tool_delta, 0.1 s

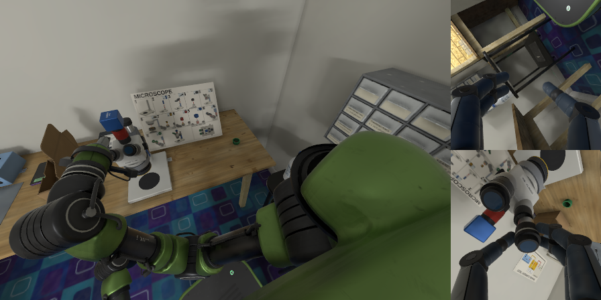R -334 327 273, -50 58 64, -23 63 -74, 28, tips 0 -22 144, 12 23 146, -12 23 146. L -185 759 141, 91 40 12, -40 75 53, 51, tips 0 34 146, 12 -33 147, -12 -33 147. Base. Camera 1401, 0 73 68, 100 0 0

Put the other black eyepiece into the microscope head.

R501499500500500500485t500520493i500483494m500485495 L500500500500500500500t500500500i500500500m500500500 B500500500
